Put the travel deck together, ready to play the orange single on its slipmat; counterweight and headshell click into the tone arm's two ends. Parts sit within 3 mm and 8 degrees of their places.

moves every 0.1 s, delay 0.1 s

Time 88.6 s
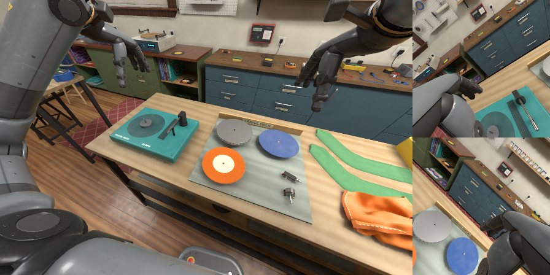C546 R562540327500600500522500598096t517487622i529606624m506607625r482607621e621534257 L445543360500600500478500403096t517513622i529394623m506393625r482393621e389556292

hold
Lm500502500
Lm500519499r501511502
Lm500544486r504542495
Li500501500m500556464r505563468
Lm500543457r504553450
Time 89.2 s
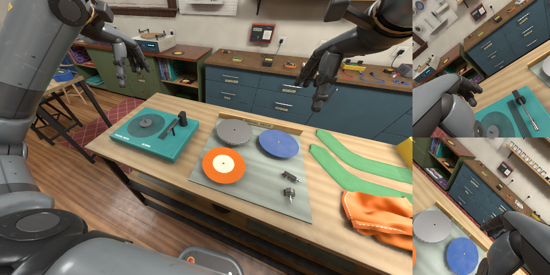C546 R562540327500600500522500598096t517487622i529606624m506607625r482607621e621534257 L445543360500600500478500403087t517513622i529394624m506425618r485421621e389556292

Lm500520468r501526455
hold
Lm500502493
Lm500500495r500499495
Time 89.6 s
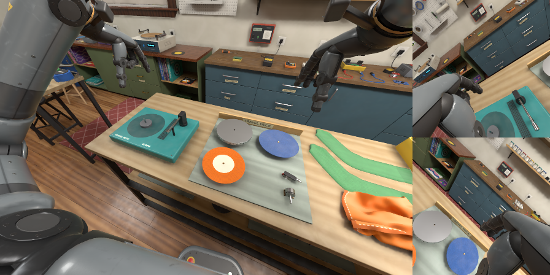C546 R562540327500600500522500598096t517487622i529606624m506607625r482607621e621534257 L445543360500600500478500403071t517513622i529395624m506456579r487461571e389556292

Rm500498500
Rm500481499r501490501
Rm500456486r504458495
Ri500499500m500444464r505437468
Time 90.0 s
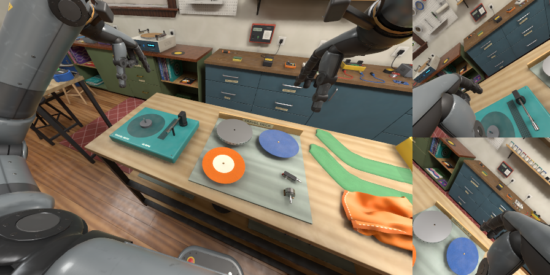C546 R562540327500600500522500598096t517487622i529606624m506596624r483601622e621534257 L445543360500600500478500403071t517513622i529395624m506456575r487460567e389556292

Rm500457457r504447448
Rm500480468r501475453
hold
Rm500498493r500500492
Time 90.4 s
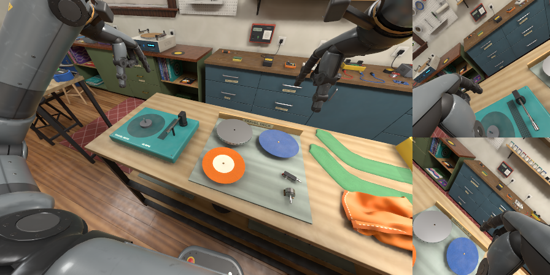C546 R562540327500600500522500598071t517487622i529605624m506544581r487540571e621534257 L445543360500600500478500403071t517513622i529395624m506456575r487460567e389556292

Rm500500495r500500497
hold
R498501499500500502500
R494501499500501505500
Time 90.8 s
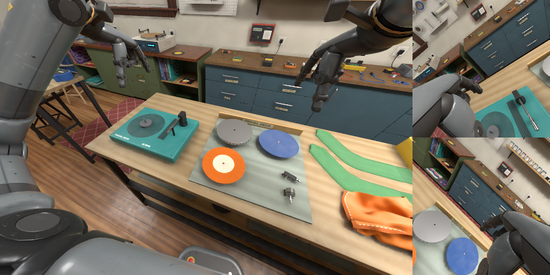C546 R562540327499600500522501598071t517487622i529605624m506544575r487540567e621534257 L445543360500600500478500403071t517513622i529395624m506456575r487460567e389556292

R491502498500502508500e501501498
R487503497499502511500e502501496
R483503495498502515500e502501495
R479502494498503518500e504503493
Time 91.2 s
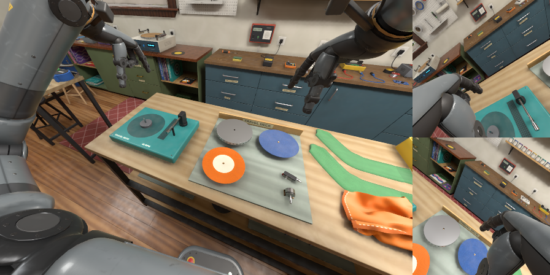C546 R556541326485599499524505597071t517487622i529605624m506544575r487540567e621535256 L445543360500600500478499403071t517513622i529395624m506456575r487460567e389556292

R476501492496505522500e504504493
R474499491494507525500e504505493
R472496490492508528500e505505491
R471493488490510531500e505506490
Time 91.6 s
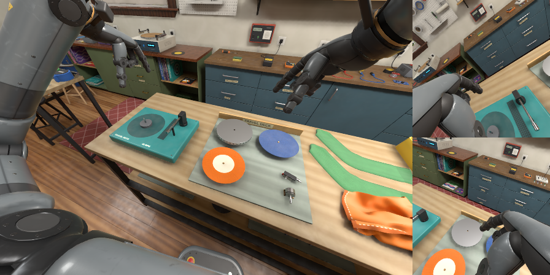C546 R544540322452588495529521594071t517487622i529605624m506544575r487540567e623536254 L445543360500600500478499403071t517513622i529395624m506456575r487460567e389556292

R470488487486512534500e505506490
R472482487483513537500e505507489
R474477488479515539500e505506488
R479473491474517541500e505505486
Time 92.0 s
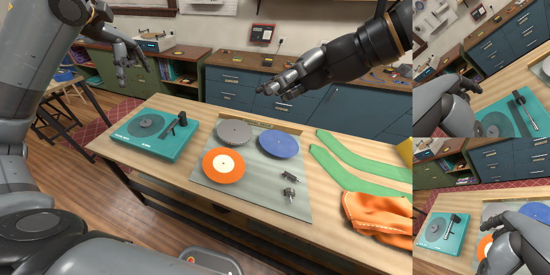C546 R530533317413549493525556579071t517487622i529605624m506544575r487540567e624539250 L445543360500600500478499403071t517513622i529395624m506456575r487460567e389556292

R484469494469518542500e505505486
R490466499464519543500e505505486
R497466505460519544500e504504486
R505468512457519545500e504506486
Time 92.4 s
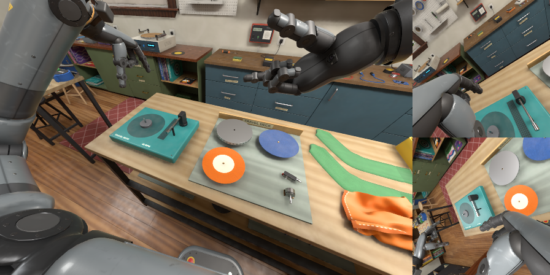C546 R524517316401488512493593537071t517487622i529605624m506544575r487540567e626540244 L445543360500600500478499403071t517513622i529395624m506456575r487460567e389556292

R513470518453519547500e503504485
R520473524450518548500e503502485
R527475530448518551500
R531478534450518552500
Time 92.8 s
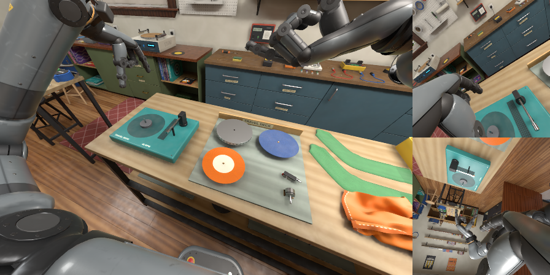C546 R532502327437454562431570482071t517487622i529605624m506544575r487540567e628541238 L445543360500600500478500403071t517513622i529395624m506456575r487460567e389556292

R534483535456518551500
R535490534460517550500
R536499531462516548500
R536509527464516545500
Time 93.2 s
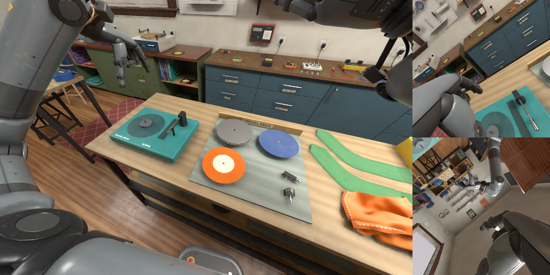C546 R549497343486480597402487484071t517487622i529605624m506544575r487540567e628543236 L445543360500600500478499403071t517513622i529395624m506456575r487460567e389556292

R534519524465516543500e500508503
R532530520466516541500e499509504
R529539516467517536500e500508503
R527544511468518531500e500507503
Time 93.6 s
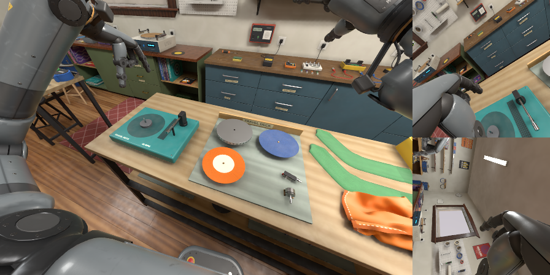C546 R564510353507533594431433528071t517487622i529605624m506544575r487540567e628546236 L445543360500600500478499403071t517513622i529395624m506456575r487460567e389556292

R523548505470519526500e499505504
R520550499471519522500e500505503
R517550494472518519500e501503501
R514549489473517515500e500502502
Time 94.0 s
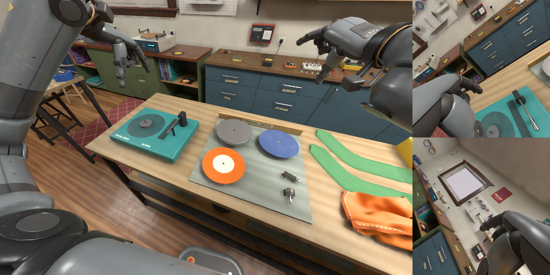C546 R573530354509570571467434568071t517487622i529605624m506544575r487540567e628549237 L445543360500600500478499403071t517513622i529395624m506456575r487460567e389556292

R512545485475515512500e500504502
R509540483477514510500e500504503
R507536481479514508500e498503503
R505531480481512506500e501501502
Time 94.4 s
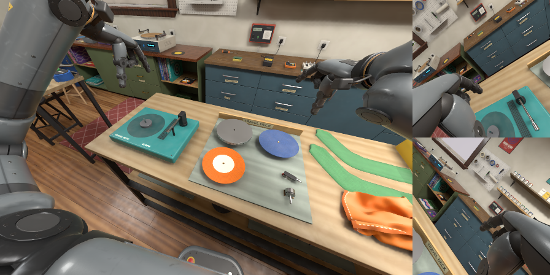C546 R579553345504594534501466594071t517487622i529605624m506544575r487540567e628550238 L445543360500600500478499403071t517513622i529395624m506456575r487460567e389556292

R505526481483510504500e501501503
R504521482485509503500e500501503
R503518484487507502500e500501503
R502513487490506501500e500500503
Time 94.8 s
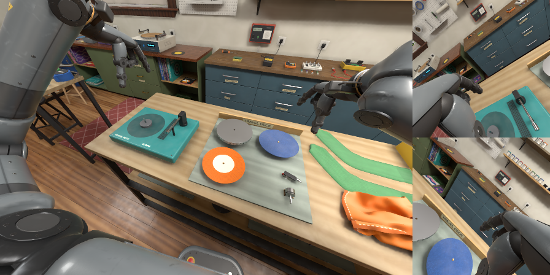C546 R580565336501600510517490598071t517487622i529605624m506544575r487540567e628551238 L445543360500600500478499403071t517513622i529395624m506456575r487460567e389556292

R501509490493504501500e500501502
R501506494495502500500
R501503497497501500500
hold
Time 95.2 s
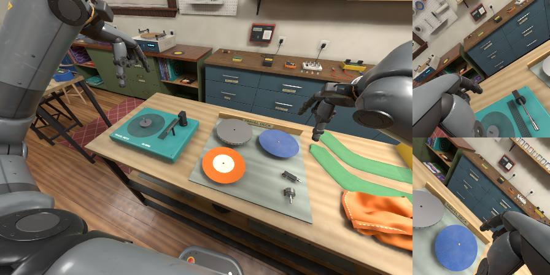C546 R581568332500600500522500598071t517487622i529605624m506544575r487540567e628551239 L445543360500600500478499403071t517513622i529395624m506456575r487460567e389555292

R500500500
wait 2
R501502500501501500500t500505501i499490501 L510505501500501499500t500495501i499510501e498495497
R503504501501502501500t500510502i499485502e500502498 L521511503t500490502i498515502e498490498
R504506502501503501500t500510501i499485501e500505499 L530516504499502499500t500490501i499515501e502495504
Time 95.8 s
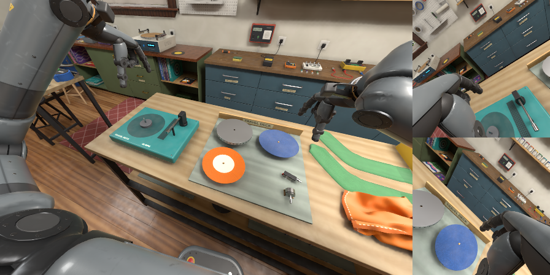C546 R581569332500600500523500597069t517488622i529603624m506544575r487540567e628551238 L446544360500600500477500403069t517512622i529397624m506456575r487460567e389555291

R505509503500503501500t500512500i499487500e500504499 L538520506499503498500t500488500i499513500
R507510505501504502500t500512500i499491500 L543522508499503497500t500488500i499509500
R507512505501505502500t500512500i500495500 L543524507499503497500t500488500i500505500
R508514505501506502500t500507500i500498500 L543524506500503497500t500493500i500502500
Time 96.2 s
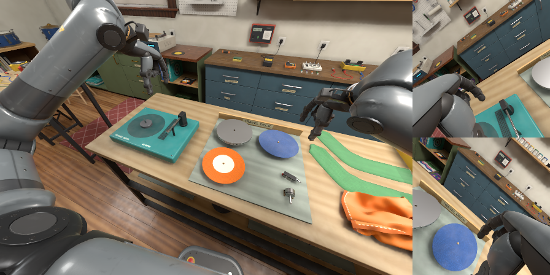C546 R583572333498600501527500596048t517501623i527586625m506544575r487540567e628553238 L460551362502600498474499403048t517499623i527414625m506456575r487460567e392555296

R509515505502506503500i500497500 L543523507500503497500i500503500
R510516505502507503500t500511500i499487499m500500498r500500498 L544523507499504497500t500489500i499513499m500500498r500500498
R510516506502507503500t500501500i500497500m500499500r500500499 L544523507499503497500t500499500i500503500m500501500r500500499
R510517507502507503500i500503500m500500501r500500501 L544524507500503497500i501497500m500500501r500500501
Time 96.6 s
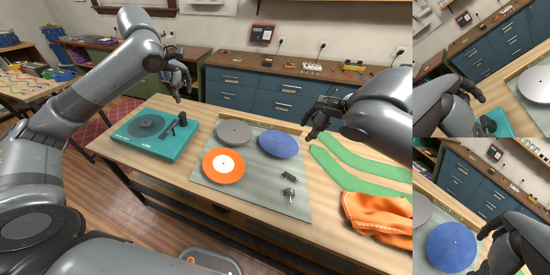C546 R587579336494600504537499593034t517511623i526579625m506544575r487540566e628556236 L481563365506600496469498405034t517489623i526421625m506456575r487460566e402560305

R510517507502508503500m500500501r500500501 L544524507500503497500m500500501r500500501
R510517506502508503500 L543524507499503497500e531520515
R510517506502507503500 L543524507499503497500
R510517506502507503500 L544524506499504497500
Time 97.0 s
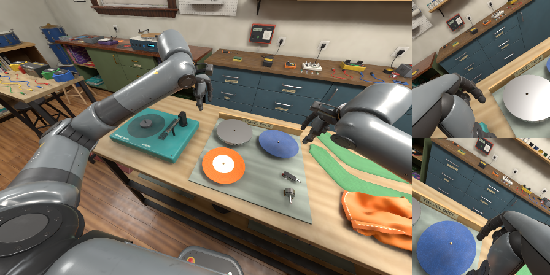C546 R591586338491599507547498588035t517511623i527581625m506544575r487540567e628559235 L499572368509599495465498406035t517489623i527419625m506456575r487460567e414567313

R510517506501507503500 L544523506500504497500
R510517506501507503500 L543523507500503497500
R510517506502507503500 L543524507500503497500
R510516505502507502500 L543524507500503497500
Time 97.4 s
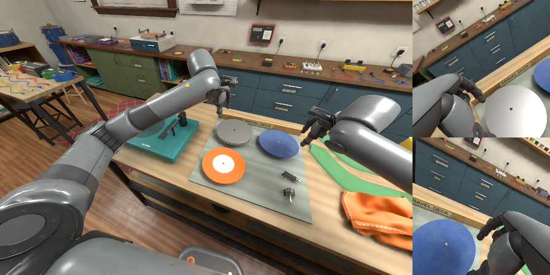C546 R596594341486599510557499582036t517510623i527582625m506544575r487540567e628563234 L521584371513599492459498409036t517490623i527418625m506456575r487460567e428572317

R510515505502507502500 L544524507499503496500
R508513505502506502500 L543523507499503496500
R507512505501505502500 L542523507500503497500
R505510504501504502500 L541522507500503497500
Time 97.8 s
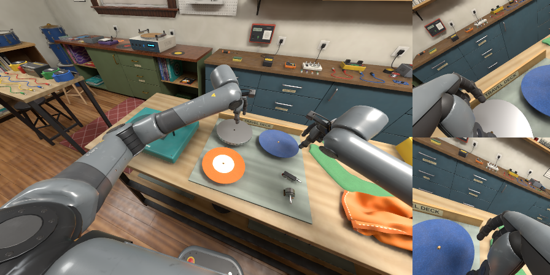C546 R599601344484598514564499577036t517510623i527582625m506544575r487540567e627567234 L538593373517598490455499411036t517490623i527418625m506456575r487460567e442575319

R505508503501504502500 L540522507499502497500
R504506502501503501500 L532517506500502497500
R502505501 L522512504
R500502500500501500500 L511506503
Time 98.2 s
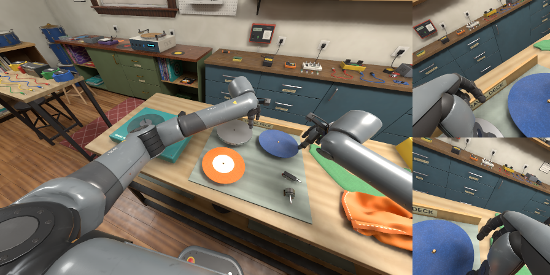C546 R602605345483597517569500572036t517510623i527582625m506544575r487540567e626569234 L557604376520597488451499413036t517490623i527418625m506456575r487460567e457576319

L502501502500500499500
R500499500 L499500500
hold
B500500501
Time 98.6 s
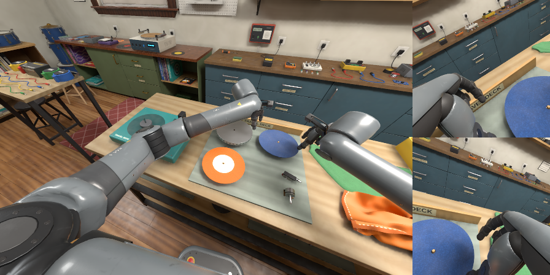C546 R602606345483597517570500571036t517510623i527582625m506544575r487540567e626570234 L560606377521597488450500413036t517490623i527418625m506456575r487460567e460576318

B499500510
B498500526
R498499500 L498499501 B497500545
R497499501 B495500558
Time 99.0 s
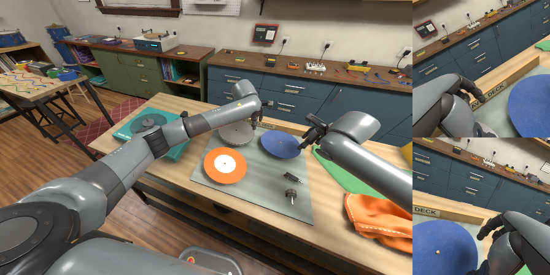C546 R602606346483597517570500571036t517510623i527582625m506544575r487540567e626570235 L560606377521597488450500413036t517490623i527418625m506456575r487460567e459576319

R497499502 L496500501 B495500563
B495500562
R500500499 B495500554
B496500541
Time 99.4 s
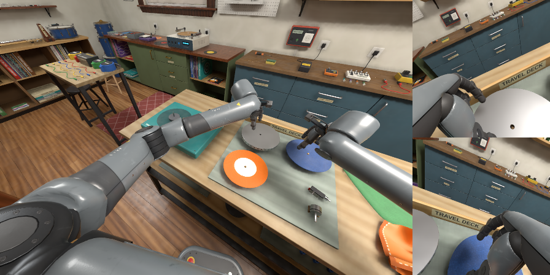C546 R602606346483597517570500571036t517510623i527582625m506544575r487540567e626570235 L560606377521597488450500413036t517490623i527418625m506456575r487460567e460576318

B498500524
R502500499 L502500500
L503500500
L503500499
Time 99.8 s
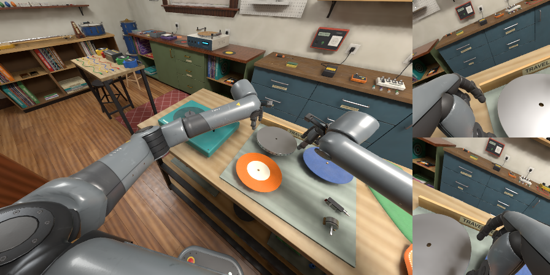C546 R602606346483597517570500571036t517510623i527582625m506544575r487540567e627570235 L560606377522597488450500413036t517490623i527418625m506456575r487460567e460576318

hold
hold
hold
hold
